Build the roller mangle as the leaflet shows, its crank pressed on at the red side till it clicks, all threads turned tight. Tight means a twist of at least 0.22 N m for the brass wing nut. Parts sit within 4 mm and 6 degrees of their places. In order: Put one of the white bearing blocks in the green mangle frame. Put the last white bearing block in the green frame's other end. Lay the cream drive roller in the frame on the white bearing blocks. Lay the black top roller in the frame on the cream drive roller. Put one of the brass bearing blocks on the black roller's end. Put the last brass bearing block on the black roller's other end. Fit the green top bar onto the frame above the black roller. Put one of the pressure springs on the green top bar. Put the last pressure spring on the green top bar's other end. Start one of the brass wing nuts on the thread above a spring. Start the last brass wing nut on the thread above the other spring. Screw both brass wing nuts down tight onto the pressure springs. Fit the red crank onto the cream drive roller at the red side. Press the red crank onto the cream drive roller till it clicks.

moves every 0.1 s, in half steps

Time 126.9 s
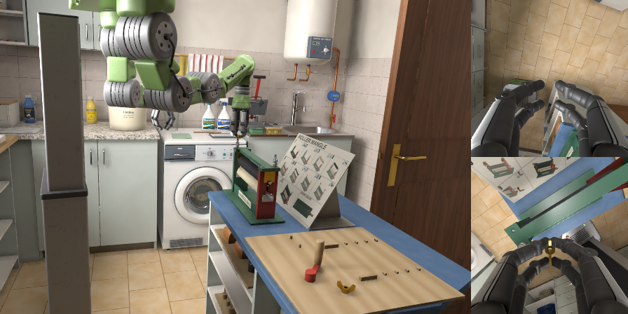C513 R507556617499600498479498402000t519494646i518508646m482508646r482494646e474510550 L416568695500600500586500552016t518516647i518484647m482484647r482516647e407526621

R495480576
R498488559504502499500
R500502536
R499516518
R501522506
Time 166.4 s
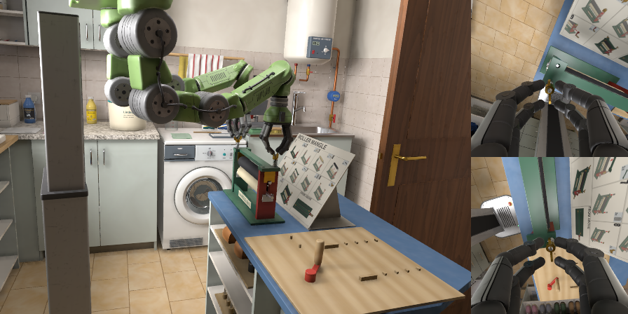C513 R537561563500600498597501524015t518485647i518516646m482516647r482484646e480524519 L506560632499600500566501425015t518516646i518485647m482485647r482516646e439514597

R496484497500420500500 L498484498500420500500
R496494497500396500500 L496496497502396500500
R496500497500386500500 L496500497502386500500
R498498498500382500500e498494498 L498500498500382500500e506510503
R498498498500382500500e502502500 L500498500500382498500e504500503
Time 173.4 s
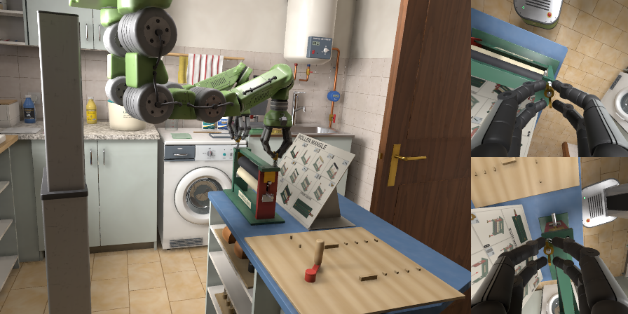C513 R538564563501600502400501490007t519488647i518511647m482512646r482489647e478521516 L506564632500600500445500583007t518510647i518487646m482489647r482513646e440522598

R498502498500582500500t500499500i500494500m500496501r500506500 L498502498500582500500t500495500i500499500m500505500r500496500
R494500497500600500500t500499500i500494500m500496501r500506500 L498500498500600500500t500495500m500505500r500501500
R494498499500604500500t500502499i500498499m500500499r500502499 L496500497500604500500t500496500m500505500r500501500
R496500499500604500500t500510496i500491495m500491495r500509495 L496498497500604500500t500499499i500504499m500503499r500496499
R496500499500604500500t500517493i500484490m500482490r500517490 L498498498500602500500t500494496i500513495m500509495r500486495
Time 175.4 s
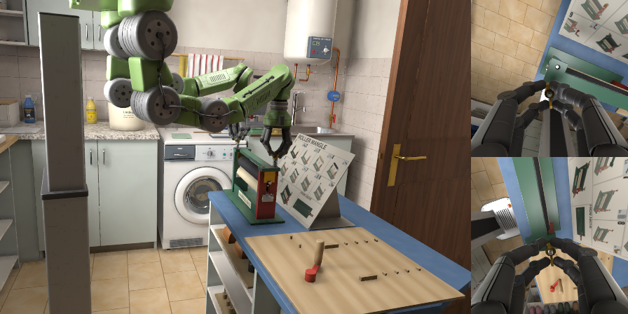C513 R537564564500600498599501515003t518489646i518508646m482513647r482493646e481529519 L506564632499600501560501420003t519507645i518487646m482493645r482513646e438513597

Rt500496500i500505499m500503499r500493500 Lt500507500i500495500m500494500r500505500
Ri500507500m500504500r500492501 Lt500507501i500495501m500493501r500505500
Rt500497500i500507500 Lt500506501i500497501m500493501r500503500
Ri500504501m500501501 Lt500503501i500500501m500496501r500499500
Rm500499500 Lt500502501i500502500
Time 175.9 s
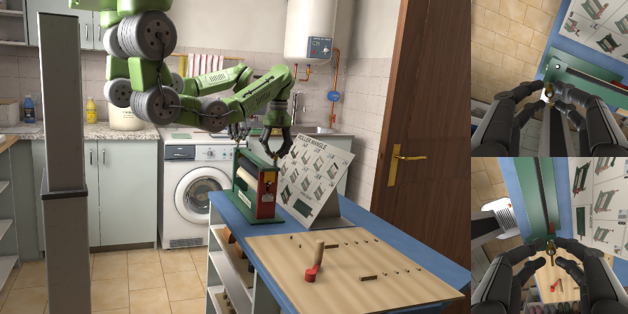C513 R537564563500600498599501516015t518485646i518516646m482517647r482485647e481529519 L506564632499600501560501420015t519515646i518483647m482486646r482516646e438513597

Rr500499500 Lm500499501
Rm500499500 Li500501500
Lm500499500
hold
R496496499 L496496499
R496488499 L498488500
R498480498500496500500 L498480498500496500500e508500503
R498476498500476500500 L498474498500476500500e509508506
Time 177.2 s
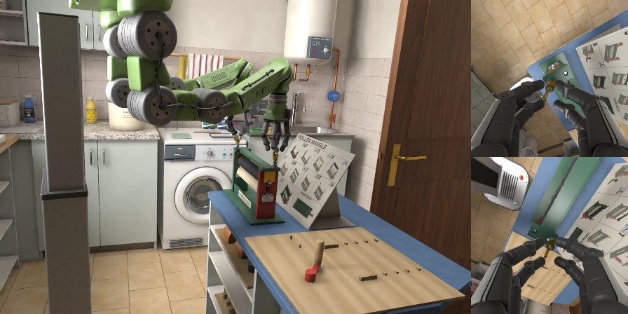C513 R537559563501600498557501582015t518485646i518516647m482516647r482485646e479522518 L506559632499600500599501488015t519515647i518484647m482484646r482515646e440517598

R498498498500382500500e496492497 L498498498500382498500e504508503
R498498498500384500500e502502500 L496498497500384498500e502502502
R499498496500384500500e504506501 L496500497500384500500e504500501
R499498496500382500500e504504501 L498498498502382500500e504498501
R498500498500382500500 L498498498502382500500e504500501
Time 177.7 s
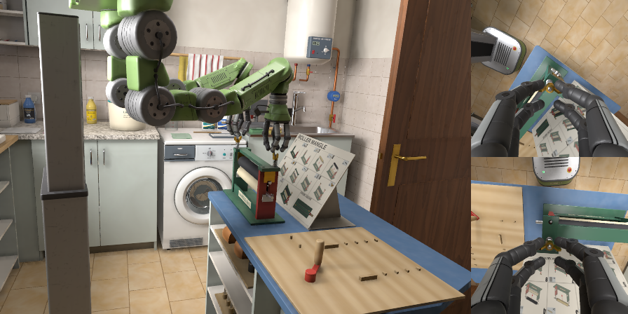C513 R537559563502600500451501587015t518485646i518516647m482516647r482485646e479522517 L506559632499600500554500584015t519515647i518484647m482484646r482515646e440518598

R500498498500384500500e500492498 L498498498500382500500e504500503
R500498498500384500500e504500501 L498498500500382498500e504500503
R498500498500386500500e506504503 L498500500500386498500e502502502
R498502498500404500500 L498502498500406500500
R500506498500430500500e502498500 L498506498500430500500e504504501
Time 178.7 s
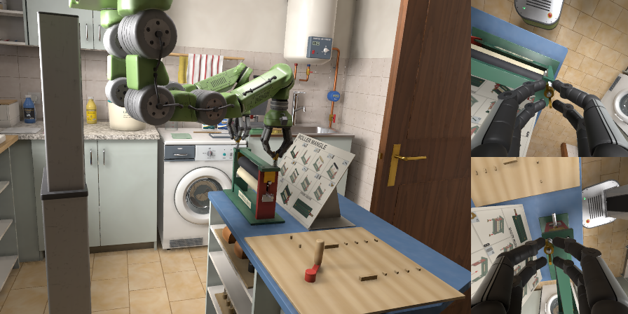C513 R538564563501600502401501486009t518488646i518512647m482512647r482488647e479524516 L506564632499600500441500581007t519510647i518487647m482487646r482512646e440522598

R496502497500594500500t500499500i500495500m500495500r500505500 L498500498500590500500t500494499i500500499m500504500r500498500
R494500497500612500500i500495500m500500499r500505500 L498500498500610500500t500495500i500500499m500504500r500501500
R494500499500614500500i500495500m500501500r500505500 L496500499500612500500m500504500r500501500
R496500499500616500500t500506498i500495497m500493497r500505497 L498498498500614500500t499500500m500505500
R496498499500616500500t500514495i500487493m500483493r500512494 L498498498500614500500t500501500i500501500
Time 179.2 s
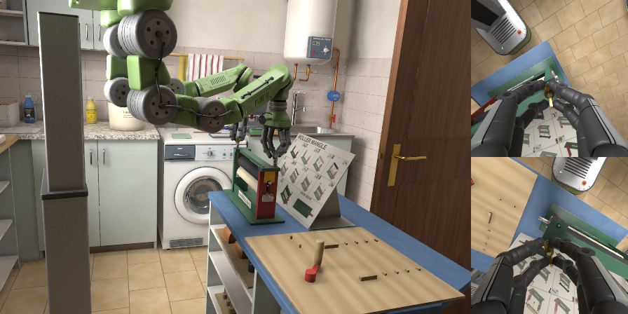C513 R537565563502600500435501576004t518486647i518505646m482512647r482494647e479529518 L506564632499600500534500594003t519505647i518486647m482493646r482514647e438517597

R496498499502616500500t500519492i500481488m500474487r500519489 L498498498500614500500t500493497i500510496m500507496r500490496e502496500
R496498499502616500500t500517492i500480489m500474487r500521488 L496498497500612500500t500487494i500519492m500515492r500480492e504506503
R496496499500616500500i500480488m500476487 L496498497500612500500t500483490i500525487m500521487r500474487
R496496497500616500500i500481489r500522487 L496498497498614500500t500484491i500524488m500520488r500476488e504498503
R496496497500616500500r500521488 L496496497498614502500e506504503
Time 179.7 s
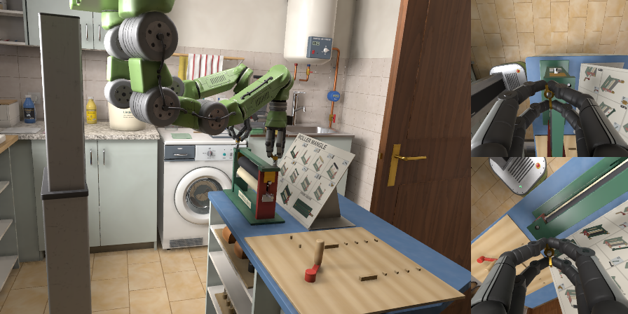C513 R537565564501600499538501592000t518492645i518504645m482509646r482495646e480530519 L506565632499600500599501515000t519503646i518488646m482496645r482510646e438516597

R496496497500618500500 L496496497500614500500r500478489
R496498497500616498500m500475487 L496496497500612500500
R494498497500608498500 L494496497500604500500
R494496497500568500500i500483490m500473486r500517490 L496496499500566500500
R495498495500526500500i500485491r500515491 L496496499500524500500
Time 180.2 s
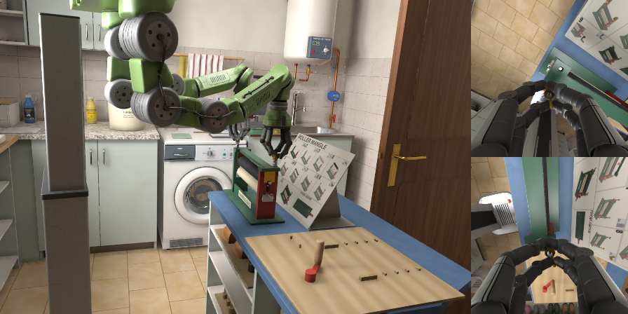C513 R537565564500600498597500524000t519491645i518500643m482513647r482498644e481529519 L506565632499600500572501430000t519502646i518488646m482496645r482511646e438513597

Ri500486491r500517489
hold
hold
R495498493500522502500 L496496499500514500500
R495498493500538502500 L496496499500526500500t500489494i500518492m500514492r500482491e506506503
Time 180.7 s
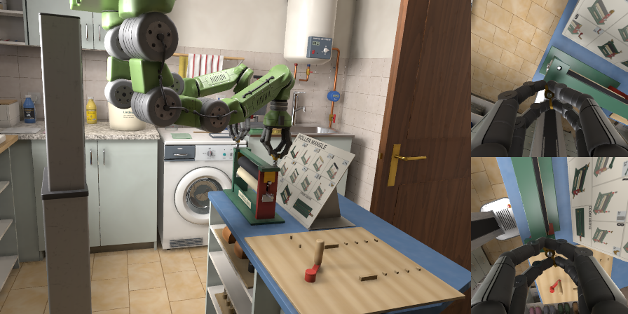C513 R537564565500600498599500512000t519490646i518498642m482516648r482500643e481529519 L506565632499600500565501424000t519502646i518488646m482497645r482511646e438513597

R496500491500528500500 L496496499500520500500t500496498i500506498m500505498r500493498
Lt500501500i500499500m500499500r500499500e506510503
R494500491 Lt500502500m500498500r500501500
Ri500488493 Lt500502500i500499500m500498500
Lt500502500i500499500m500497500r500501499
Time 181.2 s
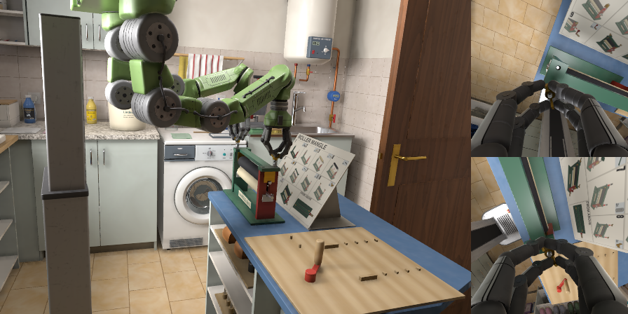C513 R538564565500600498600500505000t519489646i518498642m482516648r482499644e481529519 L506564632499600500561501421004t519505646i518485646m482495645r482515647e438514597

Rr500516490 Lt500507500i500495500m500493501r500504499
Lt500509500i500494500m500492501r500505499
Li500496500m500493501
Lt500505501i500499500m500495501r500501500
L495494493i500502500r500498501
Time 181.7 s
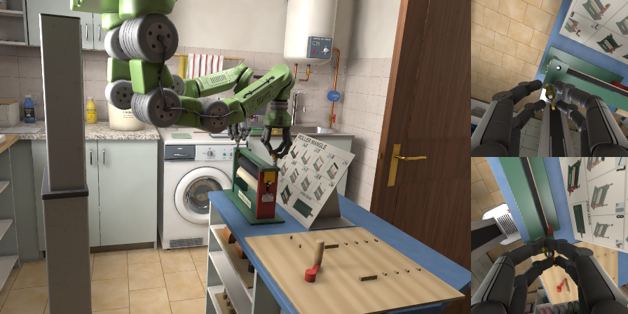C513 R538564565500600498600500505000t519489646i518498642m482516648r482499644e481529519 L506565632499600500561501421018t519515646i518481646m482486646r482519646e438514597

Re504498501 L495486493i500504500r500496500e506504503
Re502496500 L497478495500496500500e509504504
L497474495502478500500m500499500
L497474495502452498500r500499500
L497482495500420498500
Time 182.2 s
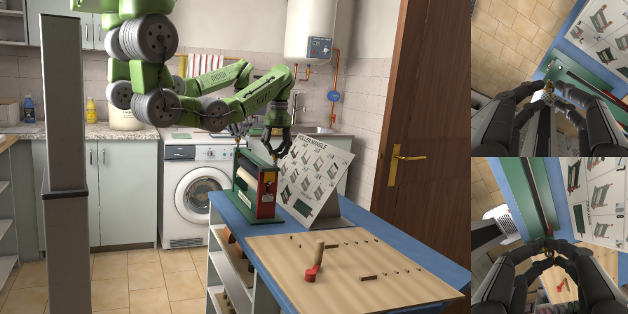C513 R538564565500600498600500504000t519489646i518498642m482516648r482499644e481528519 L506559632499600500579501439015t519515647i518484646m482485646r482516646e439515597

L497492495500396500500
L497498495502384500500
L497498495502382500500
L497496495500382498500e508504503
L497496495502384498500e504494503
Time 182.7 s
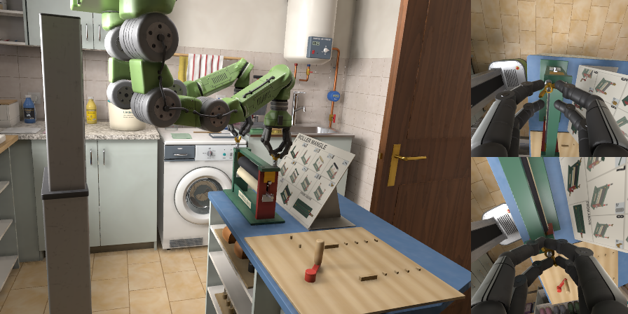C513 R538564565500600498600500504000t519489646i518498642m482516648r482499644e481528519 L506559632500600500590500543015t519515647i518484646m482485646r482516646e440519598

L495498495502384500500e506498503
L495498495500382500500e506502503
L497496495500382498500e506500503
L497496493502382500500e506498503
L497496493502382500500e508498503
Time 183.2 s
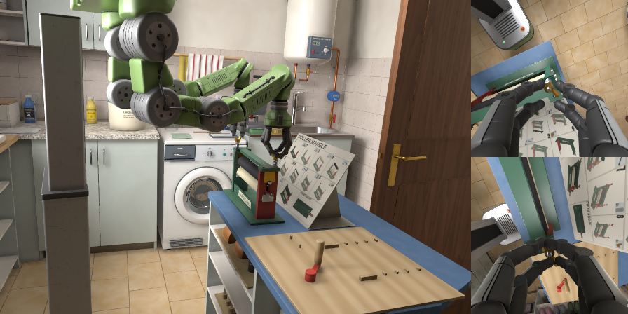C513 R538564565500600498600500504000t519489646i518498642m482516648r482499644e481528519 L506559632499600500501500600015t519515647i518484646m482485646r482516646e440518598

L497496495502386498500e506500503
L497500495500406498500
L495506495500430500500e508508503
L495514495500460500500
L497518495t500497500i500502500m500502500r500498500
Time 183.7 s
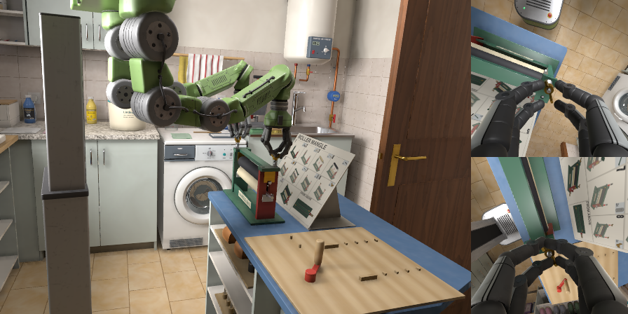C513 R538564565500600498600500504000t519489646i518498642m482516648r482499644e481528519 L506562632499600500439500579015t519515647i518484646m482485646r482516646e440520598

L497516495t500494500i500505500m500505500r500495500
L497510495502506500500i500500501
L495506495500536500500t500494500i500499500m500505500r500501500
Re504502501 L495502495500562500500t500494500m500505500r500501500e500484500
L495500495500546500500t500495500m500505500
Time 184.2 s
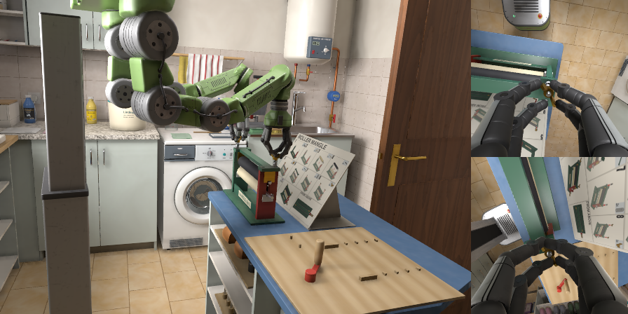C513 R538564565500600498600500504000t519489646i518498642m482516648r482499644e481528519 L506564632499600500464500593011t519506647i518479648m482491647r482518648e439521597

Lm500505500
Lt500498499i500507498m500502499r500494498
Lt500494497i500516495m500508496r500486495
Lt500488493i500524490m500516491r500478490
Lt500486491i500530486m500520488r500472487
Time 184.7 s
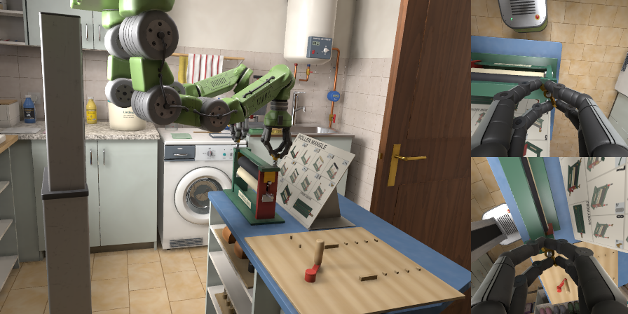C513 R538564565500600498600500504000t519489646i518498642m482516648r482499644e481528519 L506565632499600500467500594001t519497643i518480648m482502642r482517647e439520597

Lt500490494m500515491
L495494495500508500500t500493496m500512493
L495494495500532500500m500511493
L495494495500558500500m500510494
L494494497500570500500m500506496
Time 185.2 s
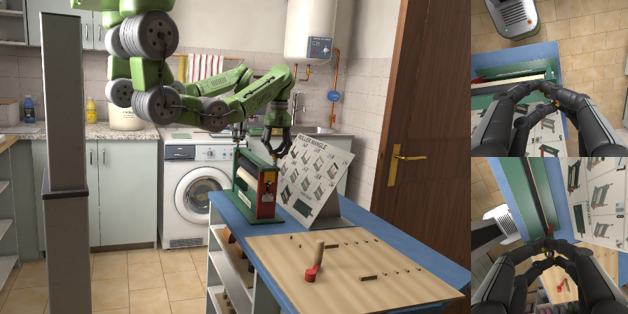C513 R538564565500600498600500504000t519489646i518498642m482516648r482499644e480528519 L506565632499600500495500600000t519492640i518480647m482507640r482517647e439519597

L494494497500568498500t499497498m500507495
L494494499502544498500t500498499
Lt500495498i500525488m500512493r500478489
hold
hold
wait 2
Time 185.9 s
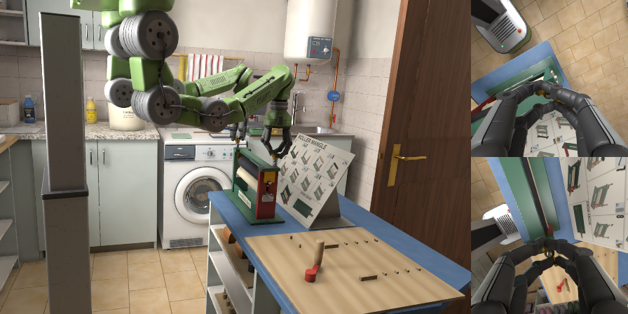C513 R538564565500600498600500504000t519489646i518498642m482516648r482499644e481528519 L506565632499600500521500598000t519494641i518486647m482503641r482512646e438517597

L496496491r500477488
Lt499500500i500515493m500505498r500486493
Lt500507503i500505498m500495503r500497498
Lt500508504i500503499m500493504r500498499
Lt500507503m500494503r500498499
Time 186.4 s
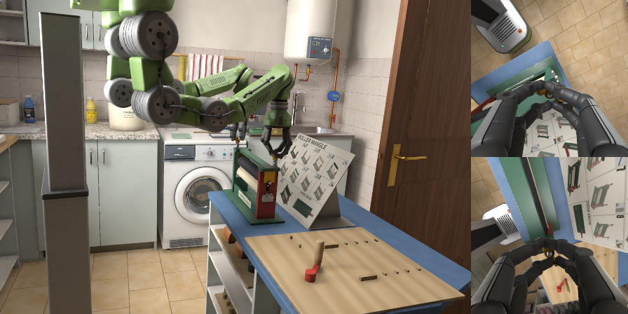C513 R538564565500600498600500504000t519489646i518498642m482516648r482499644e481528519 L506565632499600500521500598000t519501644i518487646m482497644r482511646e438517597

L497496495500502500500
L497496495500508500500t500504501i500500499m500497501r500501500
L495496495500514500500t500509501i500498500m500492501r500503500
L495496495500514500500t500513501i500496501m500489501r500505501
L497496495500510500500t500511501m500490501
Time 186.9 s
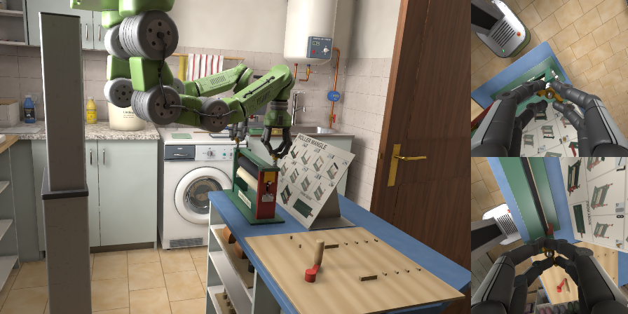C513 R538564565500600498600500504000t519489646i518498642m482516648r482499644e481528519 L506565632499600500530501595011t518513646i518485646m482488646r482514646e438517597

Lt500506501m500494501
L497494495e508508503
L497484495502496498500t500500501
L497476495502488498500t500499500
L497474493500464500500
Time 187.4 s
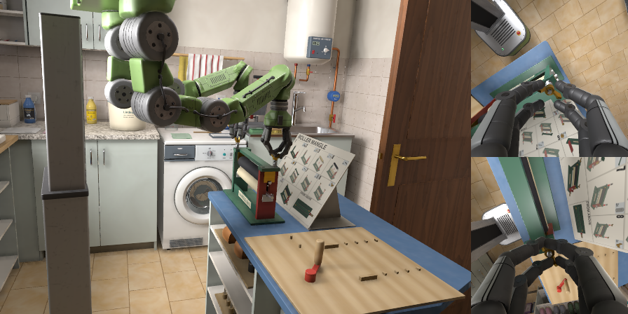C513 R538564565500600498600500505000t519489646i518498642m482516648r482499644e481529519 L506561632500600500523500597016t518516647i518484647m482484646r482516646e438517597

L497476495500438500500
L497484495500422500500
L495494495500414500500e509508504
L495498495502410500500
L497498495502410500500e508508503
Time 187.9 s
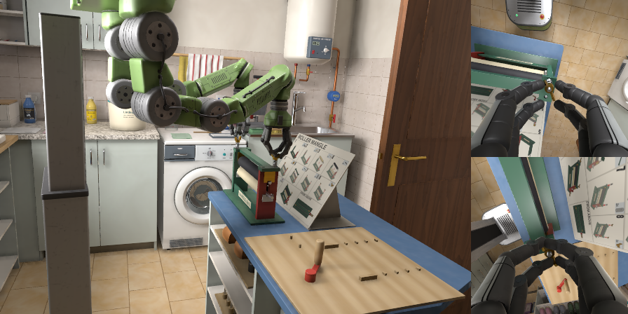C513 R538564565500600498600500504000t519489646i518498642m482516648r482499644e481529519 L506559632499600500448499585015t518515646i518484647m482484646r482516646e439519598

L497496495500420498500
L497496495500436498500e508504503
L497496495500462500500
hold
hold
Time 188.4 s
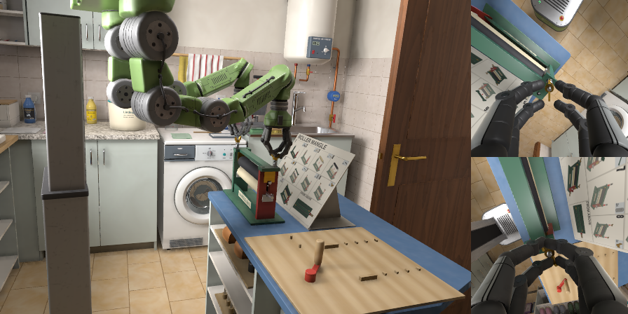C513 R538564565500600498600500504000t519489646i518498642m482516648r482499644e481529519 L506559632499600500419500559015t518515646i518484647m482484646r482516646e440519598

L497502493500498500500
L497510493e502504500
L497514493502498500500e500504500
L497516495t500498500i500503500m500502500r500498500e500506500
L497514495t500495500i500505500m500505500r500496500e502510500
